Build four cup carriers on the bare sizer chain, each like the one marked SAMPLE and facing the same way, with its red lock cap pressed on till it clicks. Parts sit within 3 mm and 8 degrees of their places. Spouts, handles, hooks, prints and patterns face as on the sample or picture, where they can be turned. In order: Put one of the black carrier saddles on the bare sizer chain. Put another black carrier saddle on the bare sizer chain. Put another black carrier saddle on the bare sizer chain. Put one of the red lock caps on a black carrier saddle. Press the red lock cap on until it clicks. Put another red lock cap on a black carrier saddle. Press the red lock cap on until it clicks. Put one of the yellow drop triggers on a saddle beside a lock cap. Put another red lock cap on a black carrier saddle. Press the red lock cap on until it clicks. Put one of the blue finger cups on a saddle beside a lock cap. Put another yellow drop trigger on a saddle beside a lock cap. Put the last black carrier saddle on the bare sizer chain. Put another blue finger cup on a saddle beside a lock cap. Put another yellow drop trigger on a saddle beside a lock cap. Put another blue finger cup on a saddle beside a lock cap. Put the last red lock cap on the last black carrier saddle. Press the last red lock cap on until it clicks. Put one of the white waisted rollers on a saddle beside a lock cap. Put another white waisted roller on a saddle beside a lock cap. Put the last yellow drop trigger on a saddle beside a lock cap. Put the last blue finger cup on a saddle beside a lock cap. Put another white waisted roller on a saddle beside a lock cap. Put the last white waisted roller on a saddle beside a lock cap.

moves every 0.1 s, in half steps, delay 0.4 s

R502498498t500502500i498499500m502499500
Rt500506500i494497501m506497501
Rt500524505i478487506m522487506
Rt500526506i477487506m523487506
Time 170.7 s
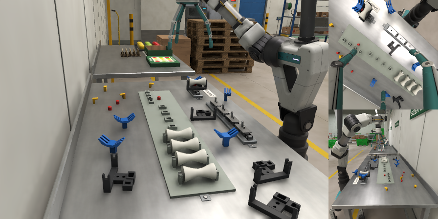C522 R518534512500600500533500406175t500404700i583548700m417548700e548481594

Rt500526505i477487505m523487505
Rt500523502i480489502m520489502
Rt500518500i485491500m515491500
Rt500514499i488493499m512493499
Rt500510498i491495498m509495498
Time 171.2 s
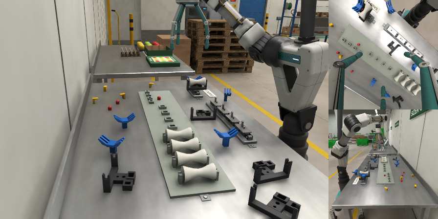C522 R518534512500600500533500406136t500426704i564537705m436537705e548481594

Rt500509498i492495498m508495498
Rt500509497i493496497m507496497
Rt500509497i493496497m507496497
Rt500509497i493496497m507496497
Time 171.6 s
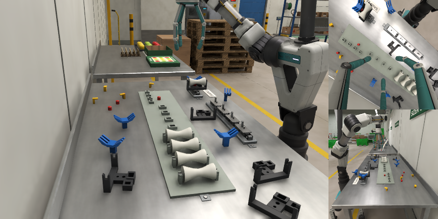C522 R518534512500600500533500406086t500451706i543525706m457525706e548481594

Rt500505497i494496497m506496497
hold
Ri498499499m502499499
hold
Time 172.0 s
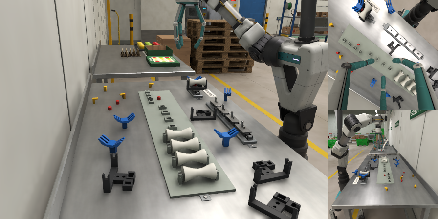C522 R518534512500600500533500406062t500464702i533519702m467519702e548481594

R504496499
R507496497
hold
R507496497
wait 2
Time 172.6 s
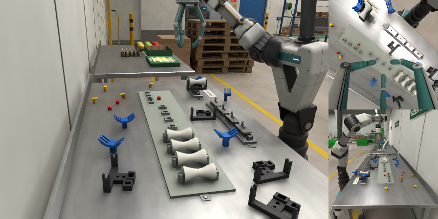C522 R518534512500600500533500406050t500469699i527516700m473516700e548481594

R502498498
R502500498
Re497496504
Re499488504
R502500498e501478506
Re501474506
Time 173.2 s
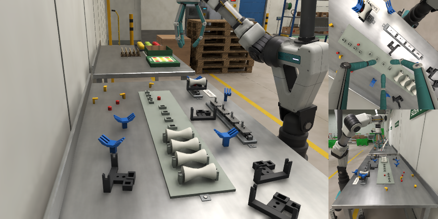C522 R519534512500600500533500406050t500469699i527516700m473516700e548481594

R502502498e501470506
Re501468506
Re501466508
R504498499e501464508
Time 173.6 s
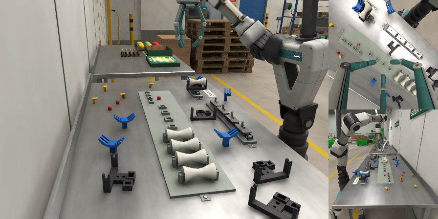C522 R519534512500600500533500406050t500469699i527516700m473516700e548479594

Re501466506
R502498498e499470506
R502496498e499476506
Re499482506
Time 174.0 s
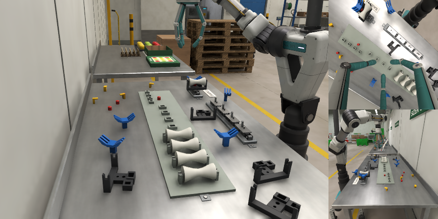C522 R519534511500600500533500406050t500469699i527516700m473516700e549473594

hold
hold
hold
hold
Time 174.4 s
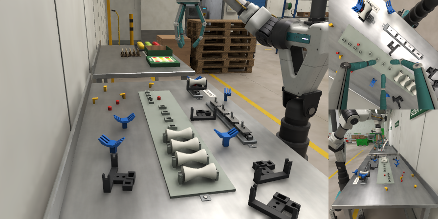C522 R519534511500600500533500406050t500469699i527516700m473516700e549468595

hold
R504496499
R504510499502496500500
R507542495504484501500
R514588492506468501500
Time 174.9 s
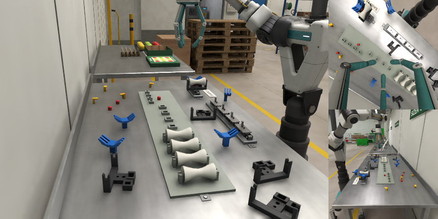C522 R519534512500600500533500406050t500469699i527516700m473516700e549466595

R526636490506450501500e455564500
R541672489506434501500e445584503
R559692490504422499500e439602501
R575690489500416498500e443606500
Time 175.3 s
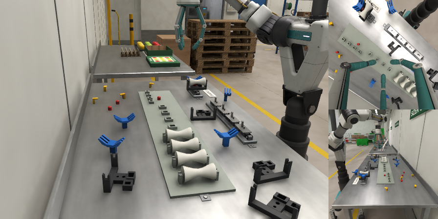C522 R519538511500600501537501407050t500469699i527516700m473516700e549467595

R587674489496418497500e452602508
R585642491492430497500e464590510
R570602492492446497500e474572510
R548560494494466499500
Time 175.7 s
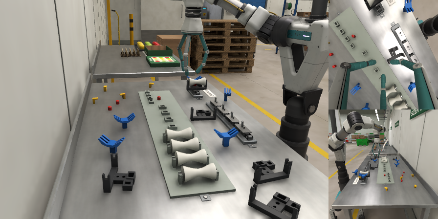C522 R525564510499600504566504425050t500469699i527516700m473516700e541477594

hold
R513510496
hold
hold
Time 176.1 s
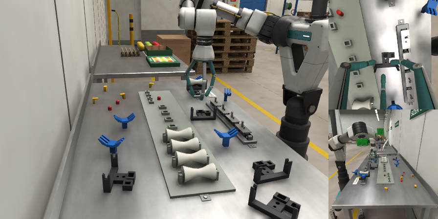C522 R537586509500600501589501454050t500469699i527516700m473516700e535491594

hold
hold
R503500484
R505504472
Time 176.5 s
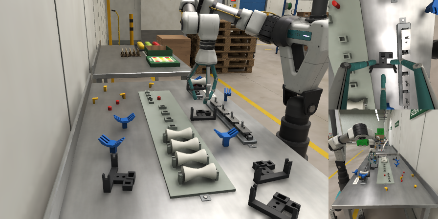C522 R539589508500600500591500459050t500469699i527516700m473516700e534494594

R506512467
R505518470
R503516480498500500500
hold
hold
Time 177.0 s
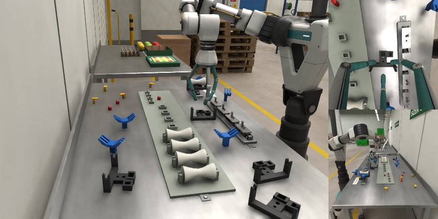C522 R539589506500600500591500459050t500469699i527516700m473516700e533494592

R502500498500500500500
hold
hold
R502516500
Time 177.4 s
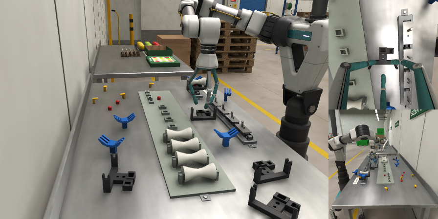C522 R539592503500600500591500459050t500469699i527516700m473516700e532495589

R502536500
R502558500
R502566498
R502562498
R502548498
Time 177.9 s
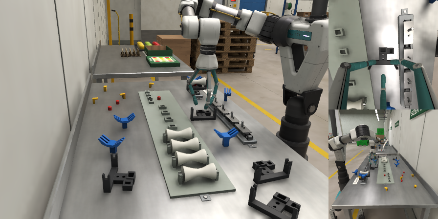C522 R539593503500600500591500459050t500469699i527516700m473516700e532496588

R502530498
hold
hold
hold
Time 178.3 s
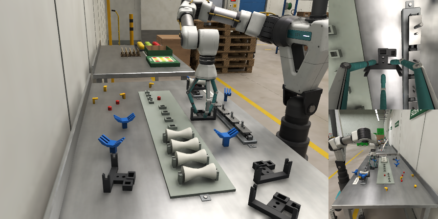C522 R539603503500600500591500458050t500469699i527516700m473516700e530501587

hold
Rt500502501i497498500m503498500
Rt500507501i493496500m507496500
Rt500511500i489494500m511494500
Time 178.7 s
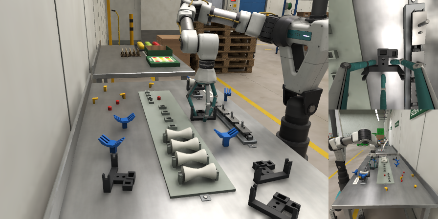C522 R539606503500600500591500459050t500469699i527516700m473516700e529503586

Rt500513500i490494500m510494500
Rt500504499i496497499m504498499
Rt500506497i491493496m507496497
R502494500t500505497i492493496m506496497
R504476501m505497498
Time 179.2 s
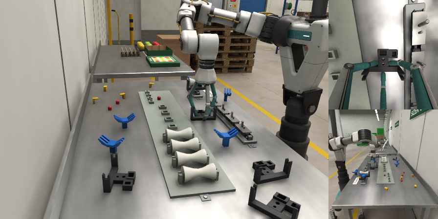C522 R539606503500600500591500459033t500476700i520513700m481511700e529503586

R506452503
R514418513500498500500i493494497m505498498e519454530
R526394527e527448545
R546398551500494500500t500507498i492492497m506498498e535448569
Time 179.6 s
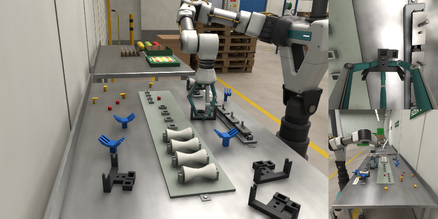C522 R539606503500600500591500459031t500476699i519512700m483510699e529503586

R564422574500492500500t500508498i491491497m507497498
R579456593502488498500i489491496m508496497
R586484602502488498500t500508498
R576506588502490498500
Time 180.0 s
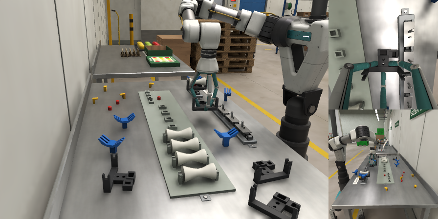C522 R541594506500600499591500459032t500477699i520512699m483510699e532497590

R559518567i489491496
R538516539500496500500
hold
R509502506
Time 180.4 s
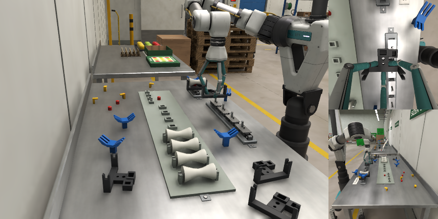C522 R552587520500600499594500465031t500477699i520512699m484510698e537493603

R504498501502500498500
Ri489490496m506496499
R502498498
hold
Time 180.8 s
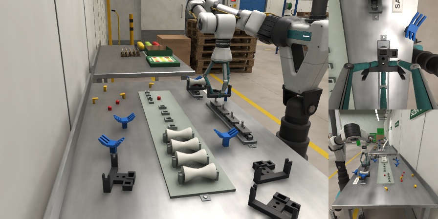C522 R558589527500600499594500467031t500477699i520512699m484510698e540495611

R502502498502500500500
R502506498
R502508498
R502508498
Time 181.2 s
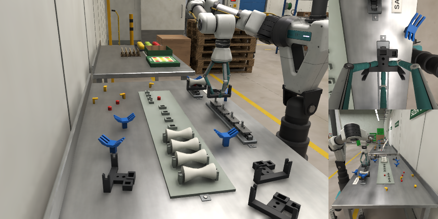C522 R558589527501600500594499467031t500477699i520511699m483510699e540496611

R504508499
R504510499
R502516498502500500500
R502520498
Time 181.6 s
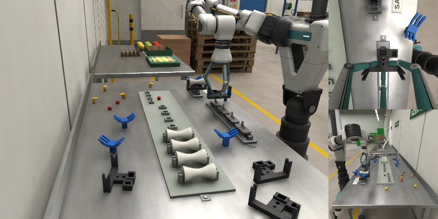C522 R558590527501600501594499467031t500477699i520511699m483510699e540496610

R502522498504500501500
R502522498e495502491
R503520496504500501500e492506488
R503518496e495502493
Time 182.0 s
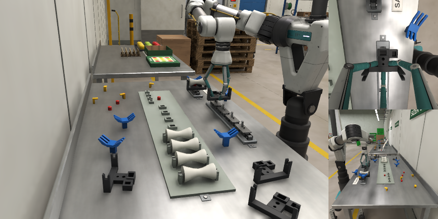C522 R558592527501600501594500467031t500477699i520511699m483510699e539497609

R502512498e498504498
Re502504502
hold
hold
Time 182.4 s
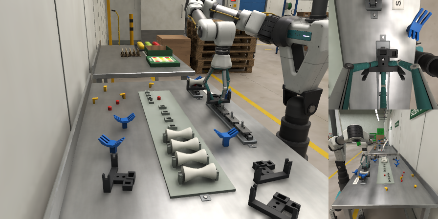C522 R558596527501600503594500467031t500477699i520511699m483510699e538497607

hold
R502498498t500507498i491492496m504497498
Rt500502499i497497499m501499499
Rt500499500i501500500m499500500
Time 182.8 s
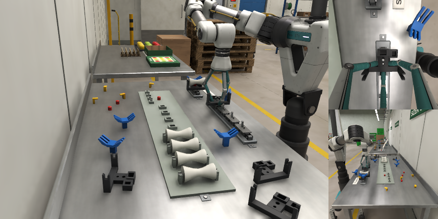C522 R558598527501600503594500467031t500477699i520511699m483510699e537497606

R502494498t500499500i501501500m499501500
R502476498t500498500i502501500m499501500
R502450498t500498500i502501500m498502500
R502414498t500495500i505502500m494504500
R504390499498500500500i505503500m492504500
R504390501496500501500
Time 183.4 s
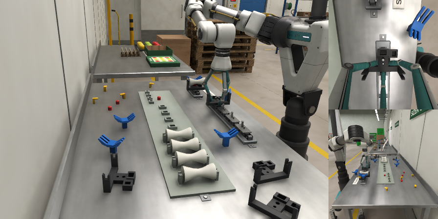C522 R558598527501600503594500467034t500475699i521512699m482510699e537497606

R504410501494500501500t500499500e532472540
R504442501
hold
Rt500499500
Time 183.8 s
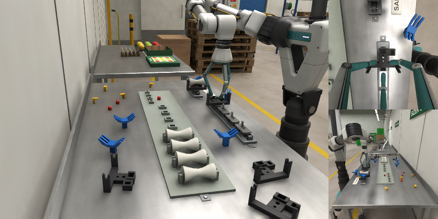C522 R558587527501600503594500467045t500470699i526515699m476514699e540494608

hold
hold
hold
B501502501
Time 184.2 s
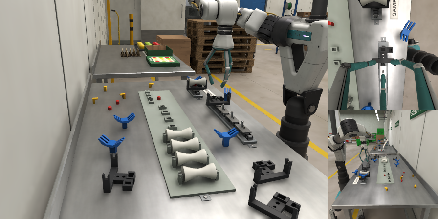C522 R558576527500600500594500467049t500469699i527516699m473515699e543489612

B502508503
B505516505
B507526508
B510534511
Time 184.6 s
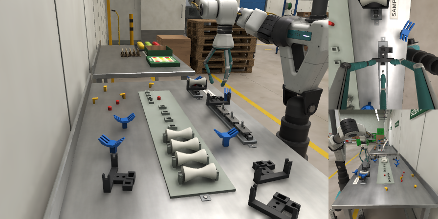C522 R558576527500600500594500467050t500468699i527516699m473515699e543489612

B512542514
B514548516
B515554518
B516559520
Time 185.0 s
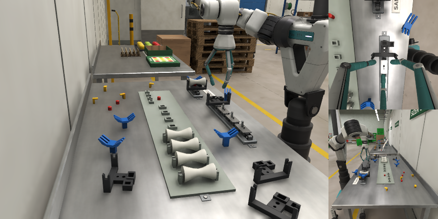C522 R558576518500600500595499468050t500468699i527516699m473515699e542489604

B518563521
B519566522
B519567523
B519568523
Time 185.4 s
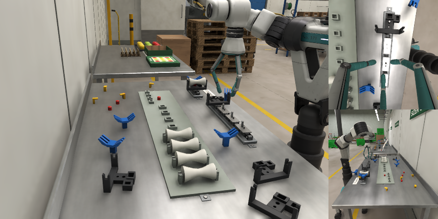C522 R561576490500600500596500473050t500468699i527516699m473515699e540488577

B519568523
B518567522
B517564521
B517560520
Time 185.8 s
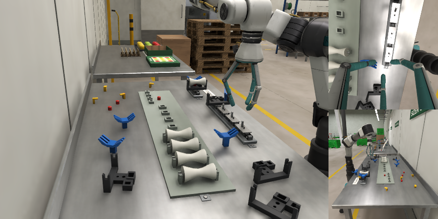C522 R565576455500600500598500480050t500468699i527516699m473515699e539489541

B516555519
B514549517
B512543514
B510535512
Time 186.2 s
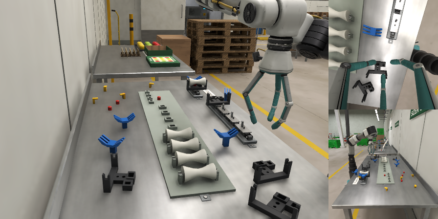C522 R573576420500600500599500486050t500468699i527516699m473515699e541489506

B508527509
B505519506
B503510503
hold
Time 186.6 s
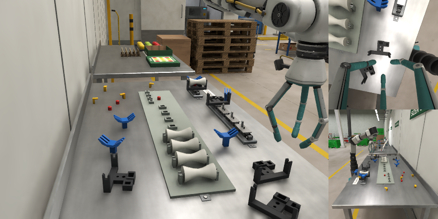C522 R579576396500600501600500491050t500468699i527516699m473515699e543489479

hold
hold
R502498500
hold
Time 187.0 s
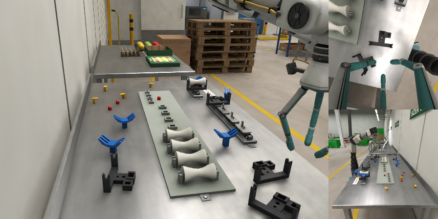C522 R582576387500600501600500492050t500468699i527516699m473515699e545490468

hold
hold
hold
hold
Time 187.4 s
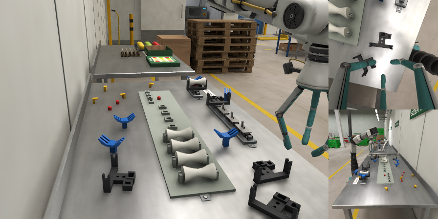C522 R581576389500600500600500492050t500468699i527516699m473515699e545490468

hold
R482498501
R457498505
R417500508
R386500511
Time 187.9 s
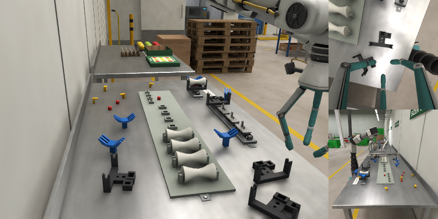C522 R581576388500600500600500492050t500468699i527516699m473515699e545489467

R364502513500498500500
R353502515e507536552
R349504514e507526542
R349504516500498502500
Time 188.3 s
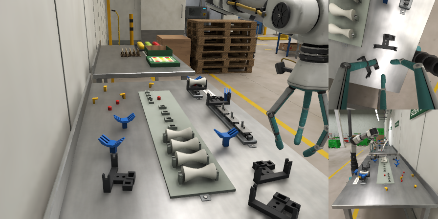C522 R573576389500600500600500492050t500468699i527516699m473515699e545491470

R347508514
R347510514
R347512514502498502500
R349514516
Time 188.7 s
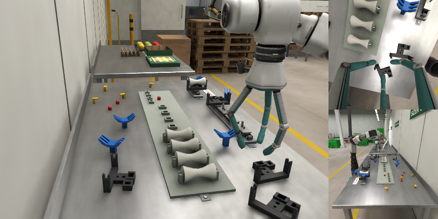C522 R550576391501600500600499493050t500468699i527516699m473515699e546497478

R349516516499496504500
R349520514e485514469
R349522514e483514460
R349524514500498502500e480514450
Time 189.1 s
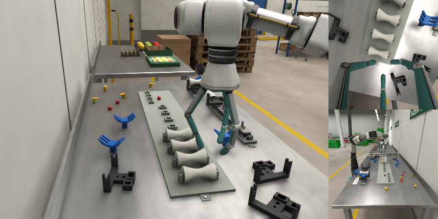C522 R526578393501600500600499494050t500468699i527516699m473515699e545500480

R351526515
R352526513500498502500
R354528513
R360530512499498504500
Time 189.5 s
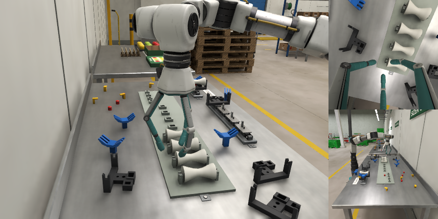C522 R502582395501600500600499496050t500468699i527516699m473515699e543502475

R388532511
R421532509
R457524505
hold
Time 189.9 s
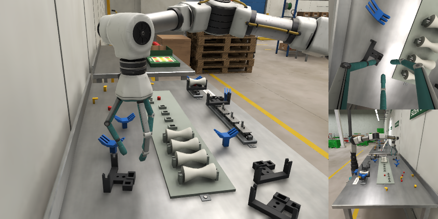C522 R478586397502600500600498497050t500468699i527516699m473515699e539506464

hold
hold
hold
hold
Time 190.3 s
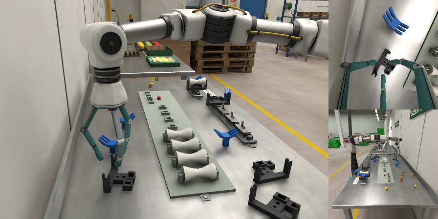C522 R465591398501600500600499497050t500468699i527516699m473515699e537511454

R504516499
R507536497502500500500
R507556497
R505564497
R504560499
